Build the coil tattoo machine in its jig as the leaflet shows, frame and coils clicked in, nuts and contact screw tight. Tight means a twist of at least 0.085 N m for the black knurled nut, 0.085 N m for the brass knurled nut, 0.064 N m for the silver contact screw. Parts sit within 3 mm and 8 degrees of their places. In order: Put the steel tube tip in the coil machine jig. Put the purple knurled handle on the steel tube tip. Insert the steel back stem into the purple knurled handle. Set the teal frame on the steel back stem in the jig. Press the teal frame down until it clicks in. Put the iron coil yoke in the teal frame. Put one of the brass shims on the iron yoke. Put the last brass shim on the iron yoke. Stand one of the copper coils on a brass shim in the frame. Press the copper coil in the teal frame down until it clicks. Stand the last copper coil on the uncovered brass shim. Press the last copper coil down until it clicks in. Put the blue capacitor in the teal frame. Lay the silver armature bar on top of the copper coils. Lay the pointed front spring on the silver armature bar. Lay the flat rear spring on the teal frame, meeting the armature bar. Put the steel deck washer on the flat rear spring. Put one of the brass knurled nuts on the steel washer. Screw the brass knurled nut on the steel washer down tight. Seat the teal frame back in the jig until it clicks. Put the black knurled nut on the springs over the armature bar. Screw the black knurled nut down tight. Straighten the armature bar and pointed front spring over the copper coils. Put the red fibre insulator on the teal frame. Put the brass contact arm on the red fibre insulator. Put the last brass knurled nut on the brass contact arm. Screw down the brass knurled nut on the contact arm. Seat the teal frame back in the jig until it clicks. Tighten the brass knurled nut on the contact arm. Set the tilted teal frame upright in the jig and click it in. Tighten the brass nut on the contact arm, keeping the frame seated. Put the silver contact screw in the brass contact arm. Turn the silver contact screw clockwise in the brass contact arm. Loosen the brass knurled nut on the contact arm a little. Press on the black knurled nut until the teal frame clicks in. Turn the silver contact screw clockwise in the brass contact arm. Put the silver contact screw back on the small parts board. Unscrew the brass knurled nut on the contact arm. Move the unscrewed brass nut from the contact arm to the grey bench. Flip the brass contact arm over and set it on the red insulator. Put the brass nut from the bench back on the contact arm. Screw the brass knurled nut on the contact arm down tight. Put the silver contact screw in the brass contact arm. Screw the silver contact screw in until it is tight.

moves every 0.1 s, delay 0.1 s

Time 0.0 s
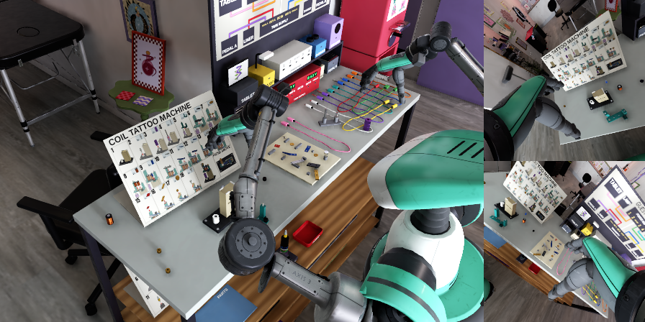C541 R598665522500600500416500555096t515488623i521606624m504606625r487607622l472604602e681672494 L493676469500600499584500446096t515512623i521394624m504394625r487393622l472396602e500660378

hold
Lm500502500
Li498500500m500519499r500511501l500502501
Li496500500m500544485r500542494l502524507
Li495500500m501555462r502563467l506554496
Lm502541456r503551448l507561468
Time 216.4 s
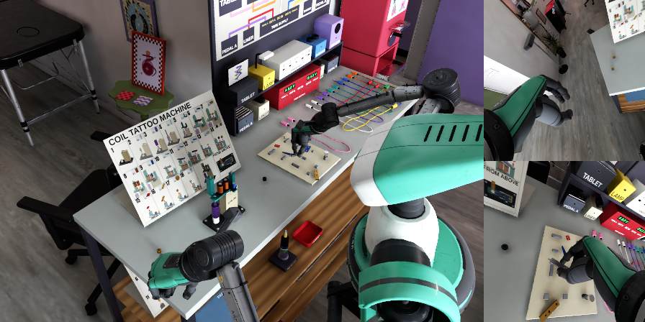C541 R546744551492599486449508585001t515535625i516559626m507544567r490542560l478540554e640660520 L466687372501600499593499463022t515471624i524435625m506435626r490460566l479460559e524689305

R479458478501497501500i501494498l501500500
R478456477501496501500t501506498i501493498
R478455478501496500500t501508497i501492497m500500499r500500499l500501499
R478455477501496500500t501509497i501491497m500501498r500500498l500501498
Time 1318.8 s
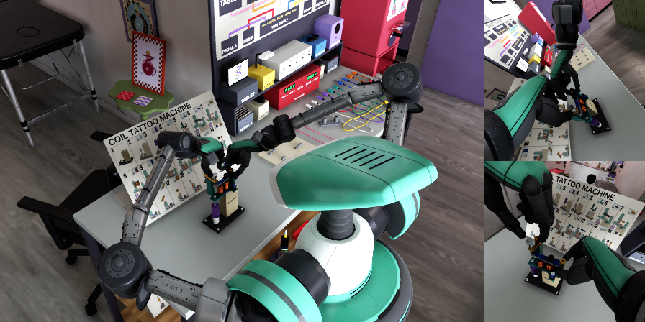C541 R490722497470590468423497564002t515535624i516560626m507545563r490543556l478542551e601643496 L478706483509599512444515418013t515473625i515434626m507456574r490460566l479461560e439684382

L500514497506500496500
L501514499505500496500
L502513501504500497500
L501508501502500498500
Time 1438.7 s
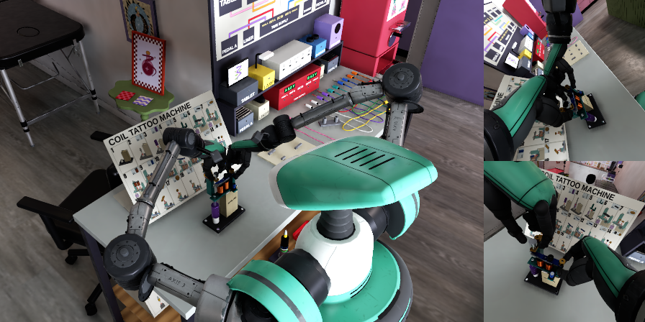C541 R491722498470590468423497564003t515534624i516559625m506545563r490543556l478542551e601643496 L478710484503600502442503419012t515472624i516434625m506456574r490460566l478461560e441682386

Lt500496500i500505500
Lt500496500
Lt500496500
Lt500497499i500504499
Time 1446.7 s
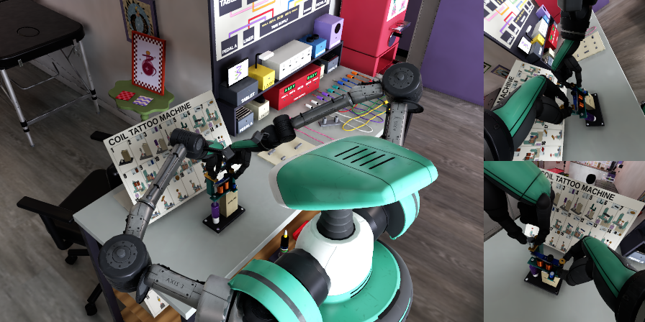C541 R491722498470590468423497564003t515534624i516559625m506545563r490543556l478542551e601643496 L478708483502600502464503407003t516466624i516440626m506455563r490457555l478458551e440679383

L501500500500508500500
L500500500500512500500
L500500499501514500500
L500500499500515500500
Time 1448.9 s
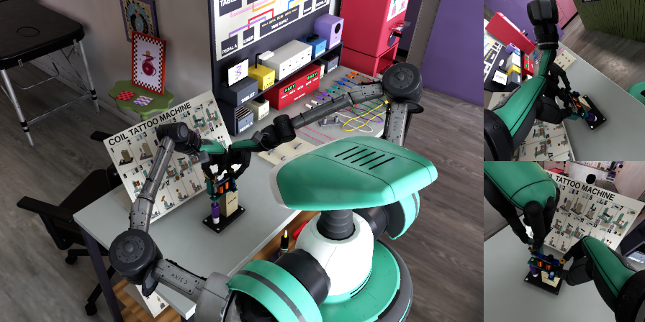C541 R491722498470590468423497564003t515534624i516559625m506545563r490543556l478542551e601643496 L478709483503600501424503436003t516466624i516440626m506455563r490457555l478458551e443684390

L500500500500495500500
L500500500500492500500
L500500499500490500500
L500501499500490500500
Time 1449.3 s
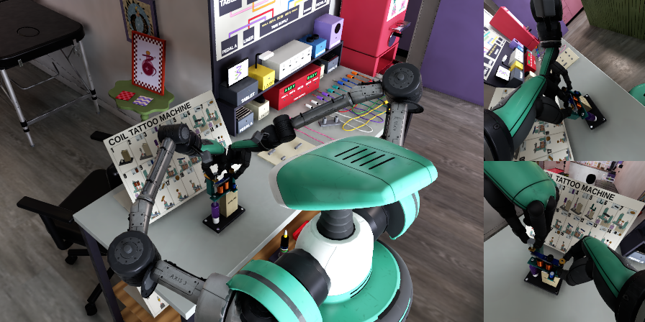C541 R491722498470590468423497564003t515534624i516559625m506545563r490543556l478542551e601643496 L478710483503600502429503430003t516466624i516440626m506455563r490457555l478458551e442684389

L500501499500491500500
L499501500500493500500
hold
L500500500
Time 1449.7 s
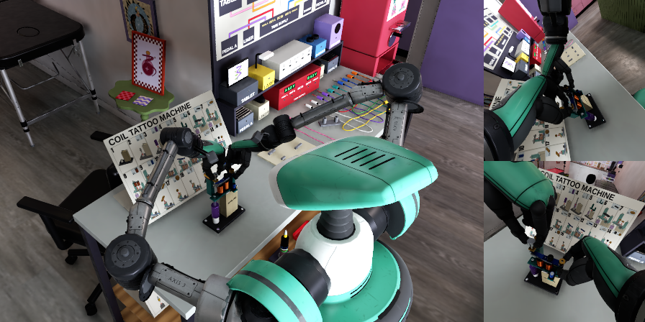C541 R491722498470590468423497564003t515534624i516559625m506545563r490543556l478542551e601643496 L477710483503600502437503422003t515466624i516440626m506455563r490457555l478458551e441683387

hold
hold
Lt500497499i500503499m500500501r500500501l500500501
Lt500504500i500496500m500500502r500501502
Lt500504500i500495500m500500503r500501502l500501502
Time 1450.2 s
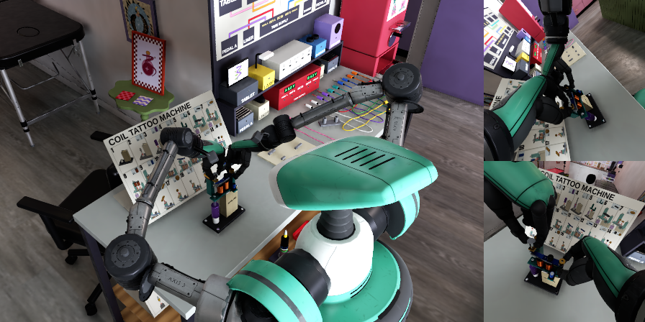C541 R491722498470590468423497564003t515534624i516559625m506545563r490543556l478542551e601643496 L477710483503600502437503422004t515466624i516439626m506455563r490457556l478458551e441683387

Lr500501502l501501502
L500500499500499500500t501502500i499498500m500500502r500500502
Lm500500502r500500502l501500502
Lt501499500i499501500
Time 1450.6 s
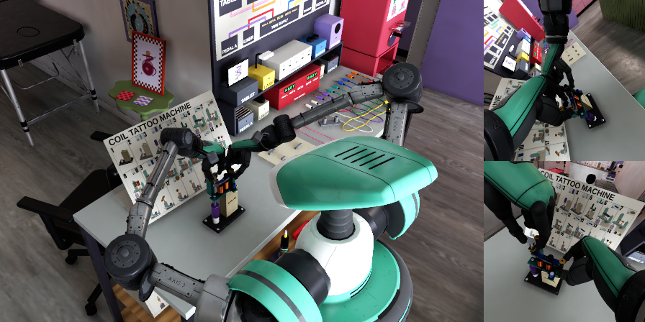C541 R491722498470590468423497564003t515534624i516559625m506545563r490543556l478542551e601643496 L477710483503600502438503422010t516470624i516435626m506455566r490458559l478459553e441683387

Lt501496499i500505499m500500502r500500501
Lt501491499i501510499
Lt501489498i502512498r500500501
Lt498491498i502510498l500500501
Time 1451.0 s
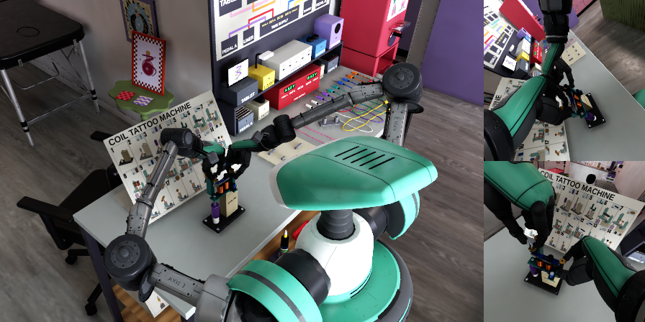C541 R491722498470590468423497564003t515534624i516559625m506545563r490543556l478542551e601643496 L477710483503600502438503422004t517466624i516439626m506455568r490458560l478459555e441683386

hold
Lt497491498i502509497m500500501
Lt497490498i503510497
Li504510497
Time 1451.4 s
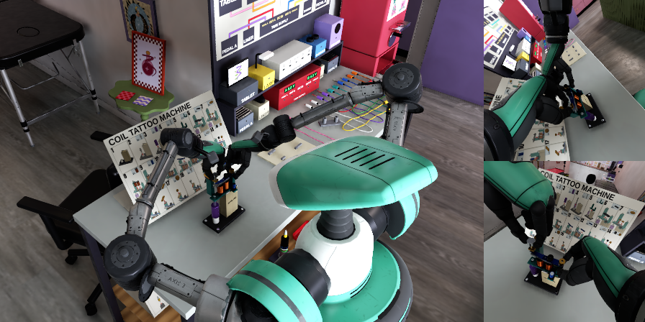C541 R491722498470590468423497564003t515534624i516559625m506545563r490543556l478542551e601643496 L477710483503600502438503422003t514466624i517440626m506455569r490458561l478459555e441683386

Lt498489497i504510497
Lt499488498i503511497
Li501511497
Rt500518493 Li500510498
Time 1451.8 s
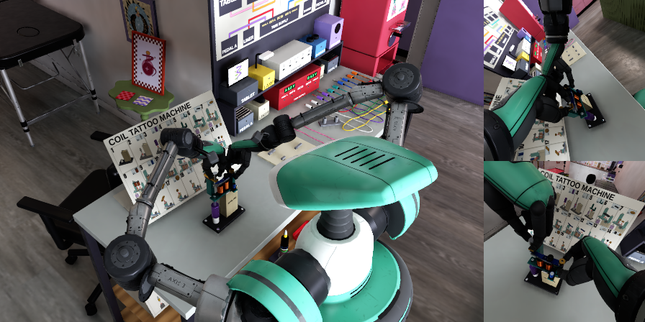C541 R491722498470590468423497564003t515534624i516559625m506545563r490543556l478542551e601643496 L477710483503600502438503422000t507462624i523443626m506455569r490458561l478459555e441683386

Lt498499500i503501500
Lt496502500i505498500
Lt496503500
Lt500505500i500495500
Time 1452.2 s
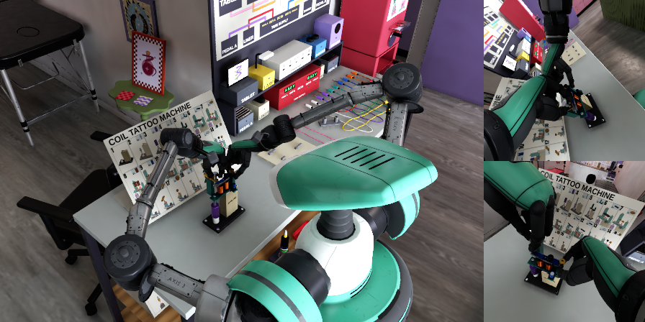C541 R491722498470590468423497564003t515534624i516559625m506545563r490543556l478542551e601643496 L477710483503600502438503422000t504462624i528443626m506455569r490458561l478459555e441683386

Lt506507500i494494500r500500501
Lt511507500i489494500
Lt512505500i489496500
Lt508499500i493501500
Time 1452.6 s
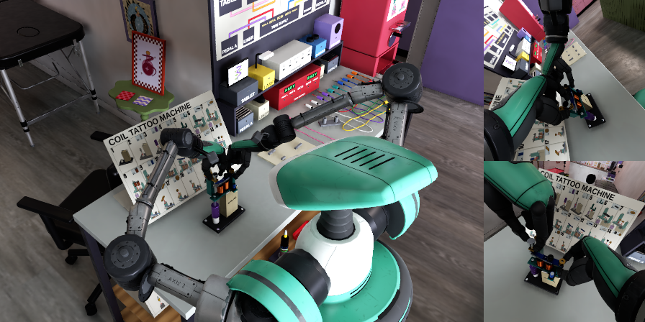C541 R491722498470590468423497564003t515534624i516559625m506545563r490543556l478542551e601643496 L477710483503600502438503422009t511469624i520436626m506455569r490458561l478459555e441683386

Lt504493499i498507499
Lt501489498i501511498
Lt498490498i501511498
hold
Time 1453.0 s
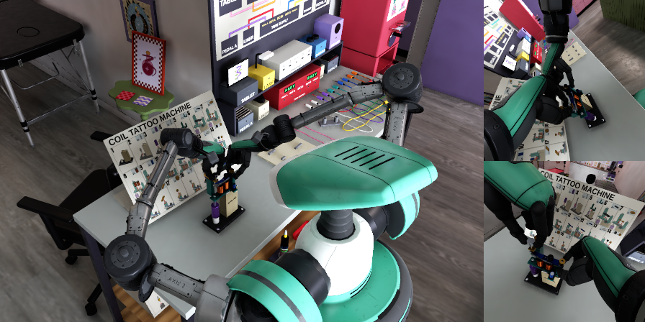C541 R491722498470590468423497564003t515534624i516559625m506545563r490543556l478542551e601643496 L477710483503600502438503422004t517466624i516439626m506455569r490458562l478459555e441683386

Li502510497
Lt498491498i503510497
Lt497490498i504510497
Lt497489497i504510497
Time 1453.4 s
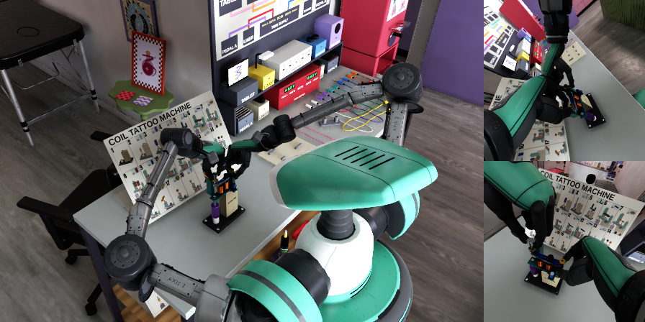C541 R491722498470590468423497564003t515534624i516559625m506545563r490543556l478542551e601643496 L477710483503600502438503422004t513466625i517440626m506455569r490458562l478459555e441683386

Lt499488497i504510497
Lt500488498i503511497
hold
Lt498498500i502502500
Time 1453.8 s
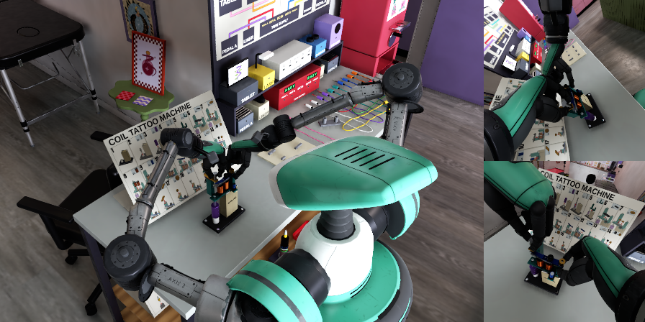C541 R491722498470590468423497564003t515534624i516559625m506545563r490543556l478542551e601643496 L477710483503600502438503422000t507461624i524443626m506455569r490458562l478459555e441683386

Lt497501500i503499500
Lt496503500i504498500
Lt498504500i502496500
Lt504506500i497494500
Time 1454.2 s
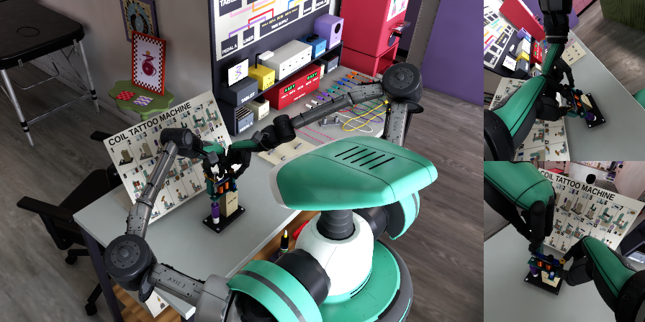C541 R491722498470590468423497564003t515534624i516559625m506545563r490543556l478542551e601643496 L477710483503600502438503422000t503462624i528443626m506455569r490458562l478459555e441683386

Lt510507500i491493500
Lt512506500i488495500
Lt509502500i491499500
Lt505496499i496505499
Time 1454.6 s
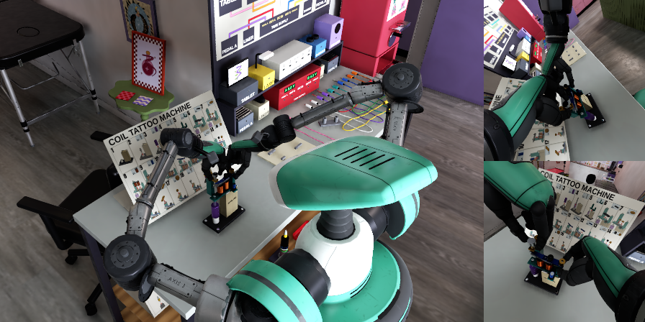C541 R491722498470590468423497564003t515534624i516559625m506545563r490543556l478542551e601643496 L477710483503600502438503422010t514470624i518435626m506455569r490458562l478459555e441683386

Lt502490498i500510498
Lt501489498i502512498
Lt498491498
hold
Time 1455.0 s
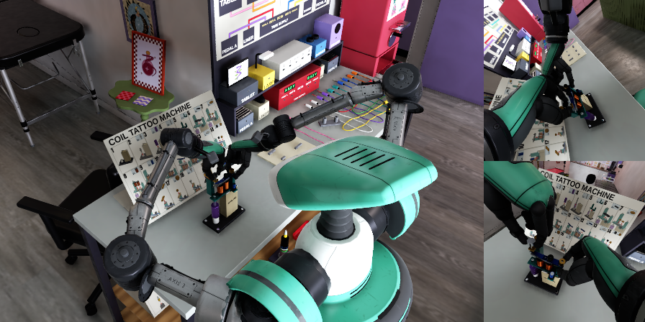C541 R491722498470590468423497564003t515534624i516559625m506545563r490543556l478542551e601643496 L477710483503600502438503422003t517465624i516439626m506455569r490458562l478459555e441683386

Lt497491498i502510497
Lt498490498i503510497
Lt498490498i504510497
Lt498489498i504510497
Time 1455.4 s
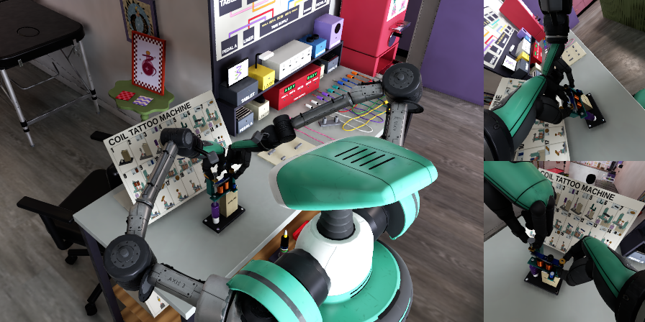C541 R491722498470590468423497564003t515534624i516559625m506545563r490543556l478542551e601643496 L477710483503600502438503422003t511465624i519440626m506455569r490458562l478459555e441683386

Lt499488498i503511497
Li501511497
Lt502490498
Lt498500500i503500500
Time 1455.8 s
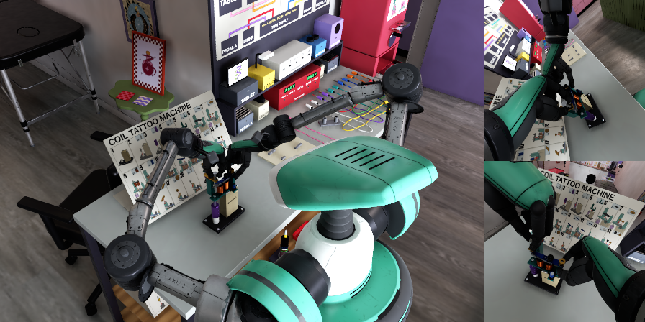C541 R491722498470590468423497564003t515534624i516559625m506545563r490543556l478542551e601643496 L477710483503600502438503422000t506461624i524444626m506455569r490458562l478459555e441683386

Lt496503500i505498500
Li504497500
Lt501505500i499495500
Lt507507500i492493500
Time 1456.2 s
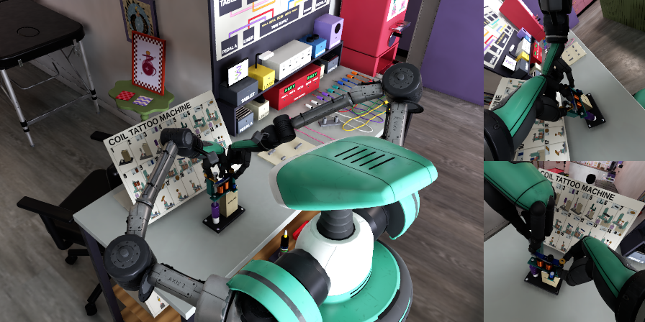C541 R491722498470590468423497564003t515534624i516559625m506545563r490543556l478542551e601643496 L477710483503600502438503422000t503463624i528442626m506455569r490458562l478459555e441683386

Lt512507500i488494500
Lt511503500i490497500
Lt507498499i495503499
Lt503492499i499508499
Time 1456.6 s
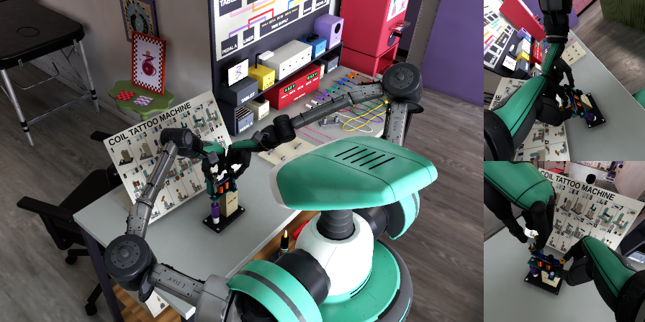C541 R491722498470590468423497564003t515534624i516559625m506545563r490543556l478542551e601643496 L477710483503600502438503422009t515469624i516436626m506455569r490458562l478459555e441683386

Lt501489498i501511498
Lt498491498i501510498
hold
Rt501518493 Lt498491498i503510498
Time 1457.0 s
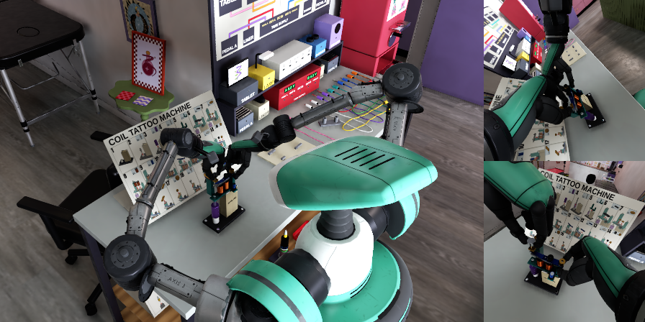C541 R491722498470590468423497564003t515534624i516559625m506545563r490543556l478542551e601643496 L477710483503600502438503422003t515465624i515439626m506455569r490458562l478459555e441683386

Lt498491498i504510497
Lt498490498i504510497
Lt498489498i503511497
Lt499488498i503510497
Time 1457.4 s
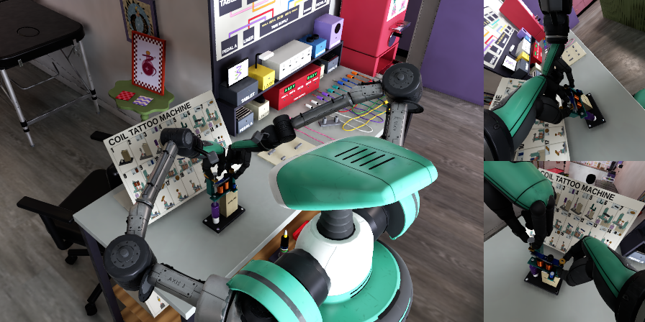C541 R491722498470590468423497564003t515534624i516559625m506545563r490543556l478542551e601643496 L477710483503600502438503422002t511465624i520441626m506455569r490458562l478459555e441683386

Li502510497
Lt501489498i500510497
Lt498499500i502501500
Lt497502500i504499500
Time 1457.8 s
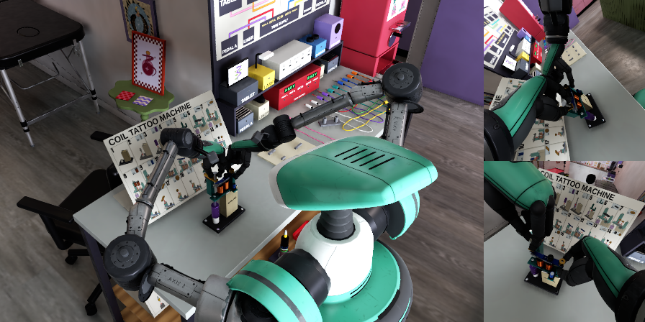C541 R491722498470590468423497564003t515534624i516559625m506545563r490543556l478542551e601643496 L477710483503600502438503422000t506461624i524444626m506455569r490458562l478459555e441683386

Lt496503500i504497500
Lt499504500i501496500
Lt504506500i495494500
Lt511507500i490494500
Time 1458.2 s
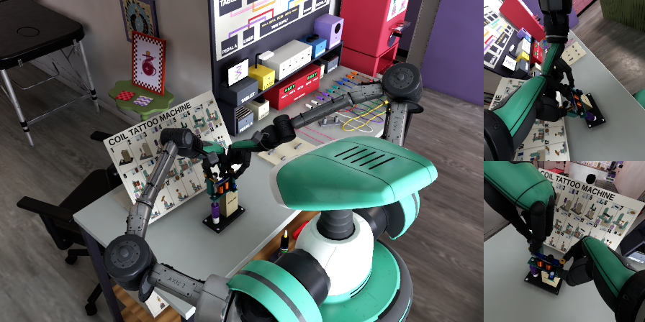C541 R491722498470590468423497564003t515534624i516559625m506545563r490543556l478542551e601643496 L477710483503600502438503422002t503464624i527441626m506455569r490458562l478459555e441683386

Lt513505500i489495500
Lt509501500i493500500
Lt504495499i497506499
Lt501490498i500511498
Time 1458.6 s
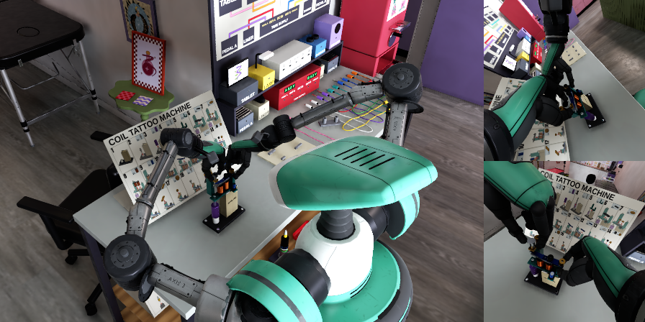C541 R491722498470590468423497564003t515534624i516559625m506545563r490543556l478542551e601643496 L477710483503600502438503422007t516468624i516437626m506455569r490458562l478459555e441683386

Lt500489498i501511498
Lt498491498
Li502509498
Lt497491498i503510497
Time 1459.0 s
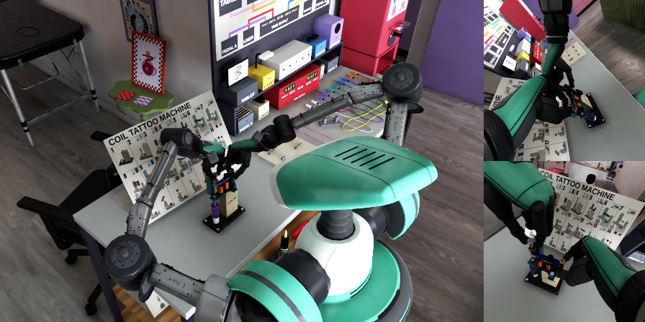C541 R491722498470590468423497564003t515534624i516559625m506545563r490543556l478542551e601643496 L477710483503600502438503422003t515465624i515440626m506455569r490458562l478459555e441683386

Lt497490498i504510497
Li504510497
Lt499488497i504510497
Lt500489498i503511497
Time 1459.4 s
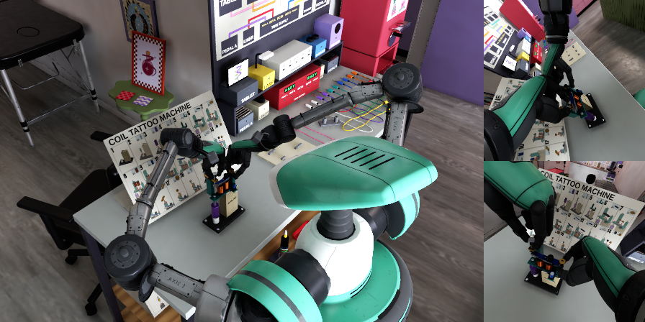C541 R491722498470590468423497564003t515534624i516559625m506545563r490543556l478542551e601643496 L477710483503600502438503422000t509463624i521441626m506455569r490458562l478459555e441683386

Lt500489498
hold
Lt497501500i502499500
Lt496503500i504497500
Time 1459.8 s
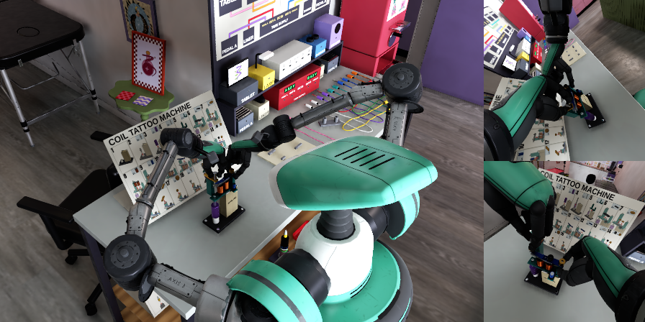C541 R491722498470590468423497564003t515534624i516559625m506545563r490543556l478542551e601643496 L477710483503600502438503422000t505460624i525445625m506455569r490458562l478459555e441683386

Lt497504500i503496500
Lt502506500i498494500
Lt509507500i492493500
Lt513506500i489495500
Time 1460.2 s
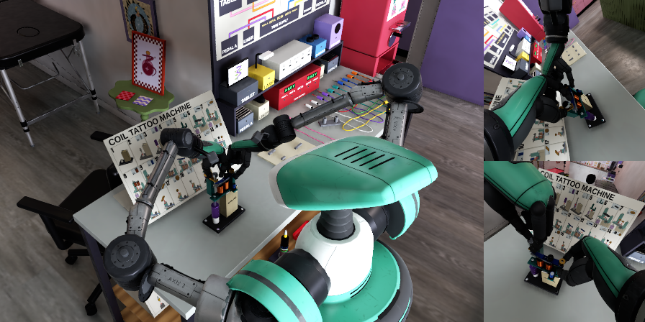C541 R491722498470590468423497564003t515534624i516559625m506545563r490543556l478542551e601643496 L477710483503600502438503422003t504465624i526439626m506455569r490458562l478459555e441683386

Lt511502500i491498500
Lt506497500i496504500
Lt502492499i499509499
Lt500489498i501512498
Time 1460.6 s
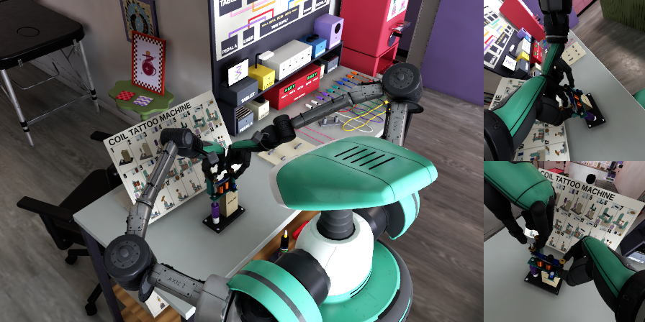C541 R491722498470590468423497564003t515534624i516559625m506545563r490543556l478542551e601643496 L477710483503600502438503422006t517467624i516438626m506455569r490458562l478459555e441683386

Lt498491498
hold
Lt498491497i503510497
Lt498490497i504510497
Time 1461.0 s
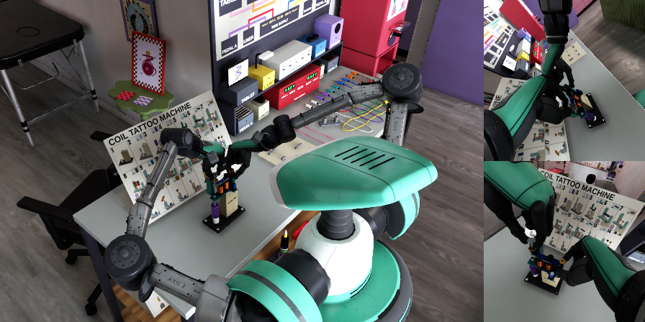C541 R491722498470590468423497564003t515534624i516559625m506545563r490543556l478542551e601643496 L477710483503600502438503422004t515466624i516440626m506455569r490458562l478459555e441683386

Lt497490498i504510497
Lt498489498i504511497
Lt499489498
Lt501489498i502510497
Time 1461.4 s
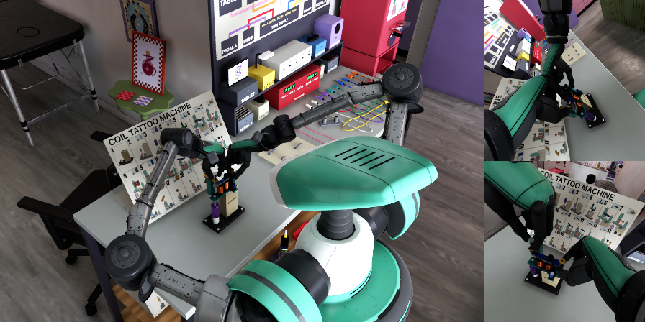C541 R491722498470590468423497564003t515534624i516559625m506545563r490543556l478542551e601643496 L477710483503600502438503422000t508463624i523443626m506455569r490458562l478459555e441683386

Lt502490498i500510497
Lt498500500i502501500
Lt496502500i504498500
Lt496503500i504496500
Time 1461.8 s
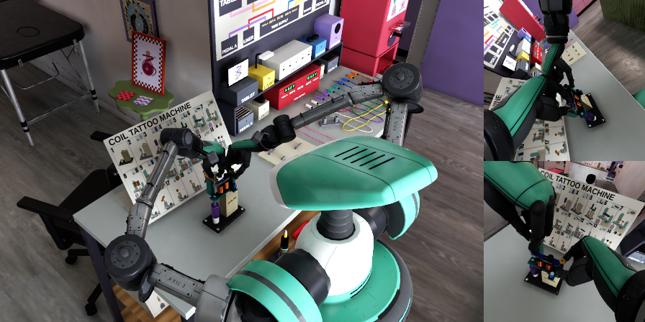C541 R491722498470590468423497564003t515534624i516559625m506545563r490543556l478542551e601643496 L477710483503600502438503422000t505461624i526444626m506455569r490458562l478459555e441683386

Lt500505500i500495500
L501500500t506507500i494493500
Lt511507500i489494500
Lt512505500i489496500
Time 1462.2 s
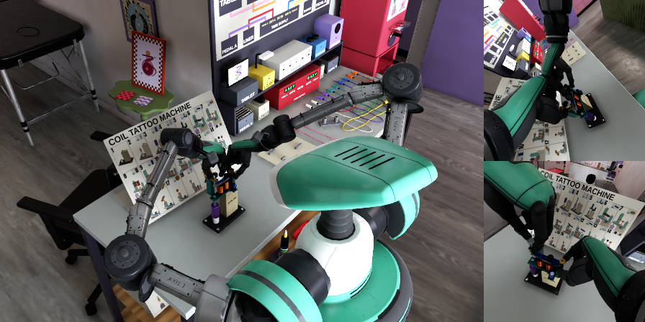C541 R491722498470590468423497564003t515534624i516559625m506545563r490543556l478542551e601643496 L477710483503600502438503422006t507467624i524438626m506455569r490458562l478459555e441683386

Lt508499500i493501500
Lt504493499i498507499
Lt501489498i501512498
Lt498490498i501511498
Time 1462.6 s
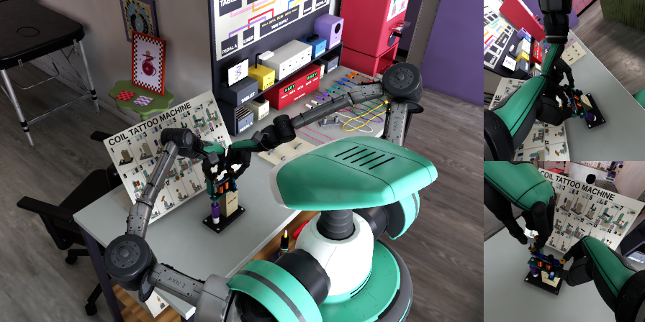C541 R491722498470590468423497564003t515534624i516559625m506545563r490543556l478542551e601643496 L477710483503600502438503422004t517466624i516439626m506455569r490458562l478459555e441683386

Li502510498
Lt498491498
Lt498491498i503509497
Lt498490498i504510497
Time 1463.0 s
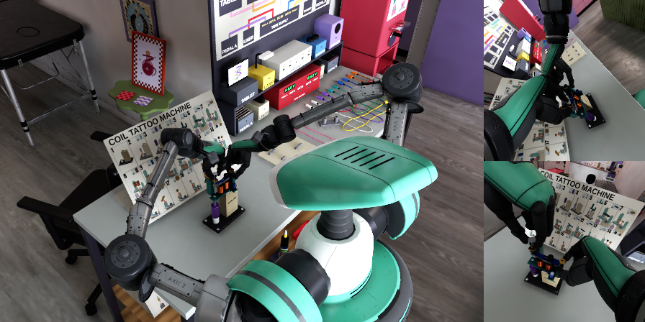C541 R491722498470590468423497564003t515534624i516559625m506545563r490543556l478542551e601643496 L478710483503600502438503422003t513465624i517440626m506455569r490458562l478459555e441683386

Lt498489498i504510497
L500500500i503510498
Lt500489498i502510498
Rt502518494 Lt501489498
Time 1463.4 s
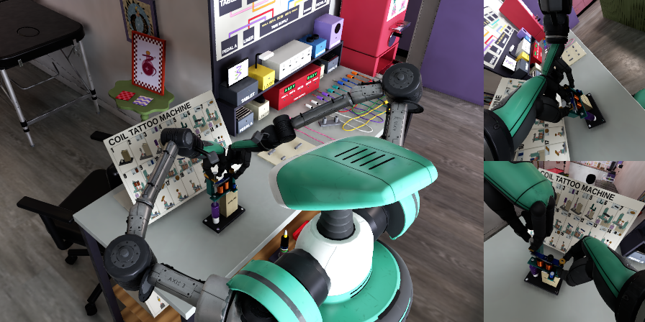C541 R491722498470590468423497564003t515534624i516559625m506545563r490543556l478542551e601643496 L477710483503600502438503422000t509463624i522442626m506455569r490458562l478459555e441683386

Lt497498500i502502500
Lt496501500i503499500
Lt496502500i505497500
Lt498503500i502496500
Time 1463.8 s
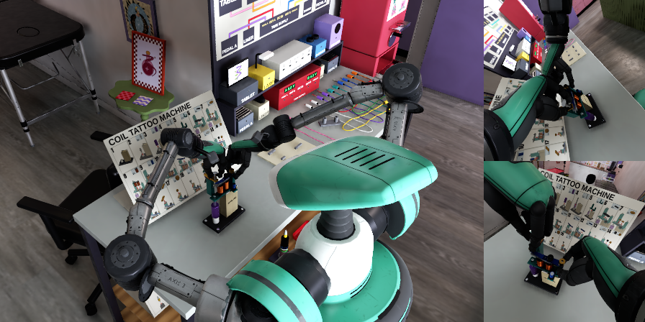C541 R491722498470590468423497564003t515534624i516559625m506545563r490543556l478542551e601643496 L477710483503600502438503422000t504462624i526444626m506455569r490458562l478459555e441683386

Lt504506500i497494500
Lt510507500i491494500
Lt512506500i488495500
Lt509501499i491499499
